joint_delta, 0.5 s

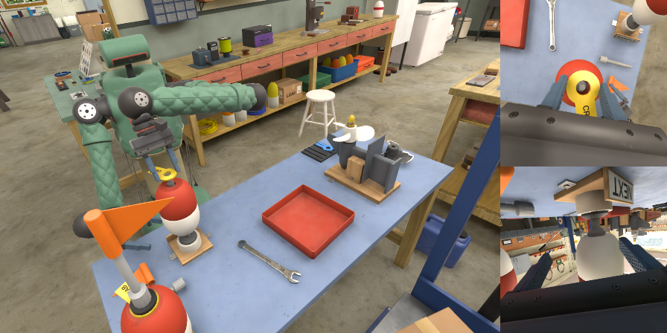R joints 32 5 -3 103 -113 79 135, 862 -73 112, 41 88 -23, -91 40 -9, 110. L joints 100 24 -77 90 -106 102 77, 877 29 332, 40 11 -91, 26 -97 0, 51. Torso joints 453. Base. Camera 1565 40 776, -77 27 -57, 39 92 -9

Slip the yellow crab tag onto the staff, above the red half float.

L489502494509491496518498 B500500500
